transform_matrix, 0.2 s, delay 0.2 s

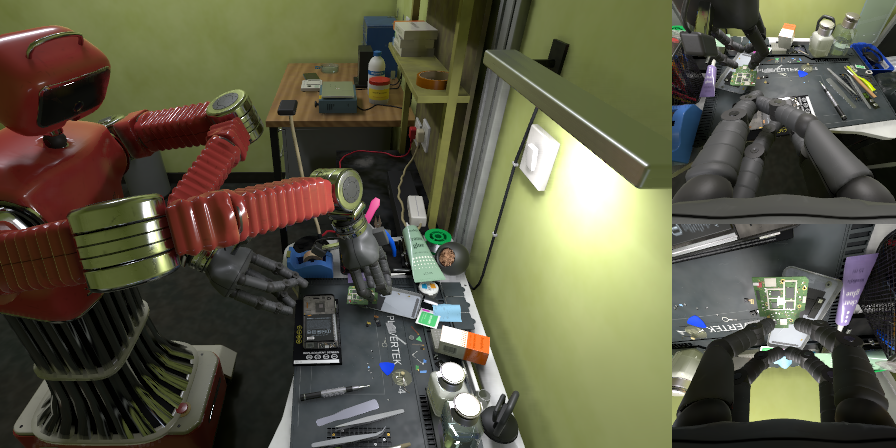R 735 -133 61, 36 -3 -93, 10 100 1, 20, tips 19 -17 147, 18 19 147, -18 8 144, -18 -8 144. L 563 -195 96, 85 -15 -50, -14 -99 5, 0, tips 18 -24 138, 18 -32 157, -18 -9 155, -18 9 156. Camera 652 -708 618, 0 82 -57, 100 0 0
right matrix: -0.926 0.096 0.365 0.735 0.092 0.995 -0.028 -0.133 -0.366 0.008 -0.931 0.061; gripper: 0.020; thumb: 0.019 -0.017 0.147; index: 0.018 0.019 0.147; middle: -0.018 0.008 0.144; ring: -0.018 -0.008 0.144
left matrix: 0.499 -0.144 0.855 0.563 -0.033 -0.988 -0.148 -0.195 0.866 0.046 -0.498 0.096; gripper: 0.000; thumb: 0.018 -0.024 0.138; index: 0.018 -0.032 0.157; middle: -0.018 -0.009 0.155; ring: -0.018 0.009 0.156

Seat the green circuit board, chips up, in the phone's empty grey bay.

right matrix: -0.944 -0.077 0.322 0.668 -0.070 0.997 0.034 -0.132 -0.324 0.010 -0.946 0.057; gripper: 0.005; thumb: 0.019 -0.006 0.143; index: 0.018 0.003 0.141; middle: -0.018 0.002 0.141; ring: -0.018 -0.002 0.141
left matrix: 0.498 -0.145 0.855 0.579 -0.033 -0.988 -0.149 -0.236 0.866 0.046 -0.497 0.071; thumb: 0.018 -0.031 0.132; index: 0.018 -0.021 0.155; middle: -0.018 -0.010 0.155; ring: -0.018 0.010 0.155
